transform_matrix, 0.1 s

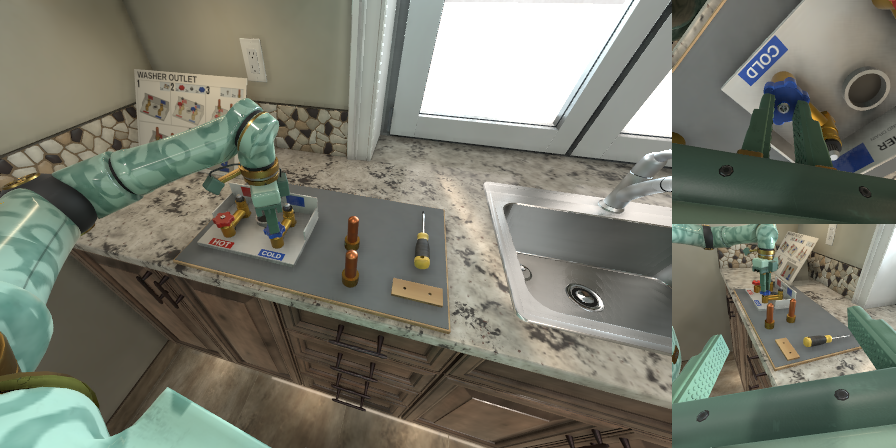R 340 -293 266, 30 95 -7, 91 -27 31, 110. L 457 308 91, 0 0 -100, 77 64 0, 19. Base. Camera 140 31 470, 67 27 -69, 38 -93 0
right matrix: -0.274 0.914 0.300 0.340 0.156 -0.265 0.951 -0.293 0.949 0.308 -0.070 0.266; gripper: 0.110
left matrix: -0.641 0.768 0.003 0.457 0.768 0.641 0.003 0.308 0.001 0.004 -1.000 0.091; gripper: 0.019
base: 0.000 0.000 0.000

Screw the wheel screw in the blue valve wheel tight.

right matrix: -0.275 0.914 0.300 0.340 0.156 -0.265 0.951 -0.293 0.949 0.308 -0.070 0.266
left matrix: -0.459 0.888 0.003 0.457 0.888 0.459 0.003 0.308 0.001 0.004 -1.000 0.092; gripper: 0.000
